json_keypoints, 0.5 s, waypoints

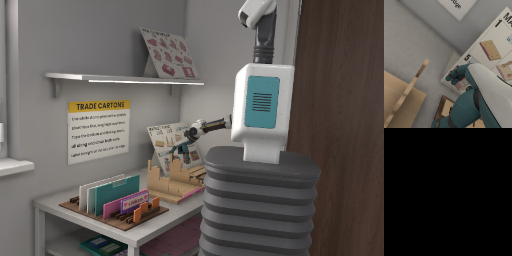R 367 -675 117, 0 0 -100, 93 -37 0, 80, tips 15 -1 124, 24 94 125, 6 95 126, -10 40 66, -22 40 59. Base. Camera 21 1160 575, 15 -98 -15, -98 -17 6
{"arm": {"points": [367.4, -675.1, 237.0, 320.7, -656.3, 117.2, 413.3, -693.1, 116.8], "thumb": [15.1, -0.6, 124.4], "index": [24.2, 93.6, 124.8], "middle": [6.5, 94.5, 125.5], "ring": [-9.8, 40.5, 65.6], "little": [-21.7, 39.6, 59.1]}, "base": [0.0, 0.0, 0.000]}

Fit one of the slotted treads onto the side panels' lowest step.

{"arm": {"points": [361.0, -676.5, 226.8, 313.6, -660.2, 107.0, 407.4, -692.5, 106.6], "thumb": [15.3, -0.3, 124.2], "index": [24.2, 93.8, 124.8], "middle": [6.5, 94.7, 125.5], "little": [-21.2, 39.5, 58.7]}, "base": [0.0, -0.1, 0.000]}
